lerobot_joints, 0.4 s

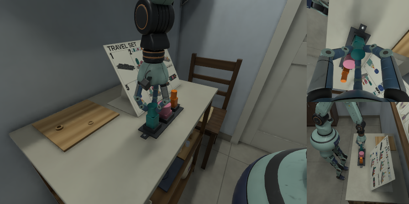R joints 5 29 124 1 22 -10, 395 -33 900, 0 0 -100, 100 7 0, 29, tips 0 -22 145, 20 12 146, -19 11 145. Torso joints 317. Base. Camera 115 239 1144, 62 -60 -50, -70 -72 1
{"j1.pos": 4.6, "j2.pos": 29.0, "j3.pos": 124.4, "j4.pos": 1.0, "j5.pos": 21.9, "j6.pos": -9.7, "grip.pos": 20, "thumb_x.pos": 0.0, "thumb_y.pos": -22.4, "thumb_z.pos": 145.3, "index_x.pos": 19.8, "index_y.pos": 11.5, "index_z.pos": 145.8, "middle_x.pos": -18.8, "middle_y.pos": 11.2, "middle_z.pos": 145.2, "t1.pos": 316.7, "forward.pos": 0.0, "left.pos": 0.0, "turn_left.pos": 0.0}

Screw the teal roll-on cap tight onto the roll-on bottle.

{"j1.pos": 4.7, "j2.pos": 29.0, "j3.pos": 124.4, "j4.pos": 1.7, "j5.pos": 21.9, "j6.pos": 36.1, "grip.pos": 10, "thumb_x.pos": 0.0, "thumb_y.pos": 3.7, "thumb_z.pos": 131.4, "index_x.pos": -11.3, "index_y.pos": -7.2, "index_z.pos": 123.9, "middle_x.pos": 10.3, "middle_y.pos": -6.7, "middle_z.pos": 124.3, "t1.pos": 316.7, "forward.pos": 0.0, "left.pos": 0.0, "turn_left.pos": 0.0}
